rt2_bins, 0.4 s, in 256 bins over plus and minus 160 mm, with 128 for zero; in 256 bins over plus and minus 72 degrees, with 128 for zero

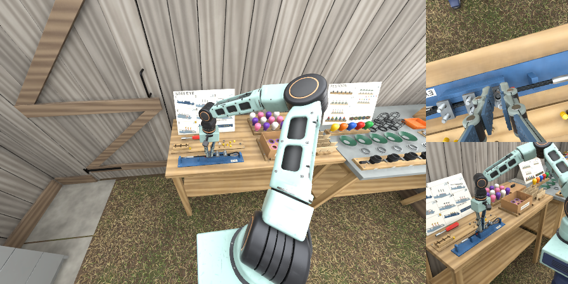R 510 87 92, 1 1 -100, 2 100 1, 12. Base. Camera -1 126 726, 68 -8 -73, -12 -99 0

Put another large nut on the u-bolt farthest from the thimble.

0 128 128 122 128 128 126 240 128 128 128
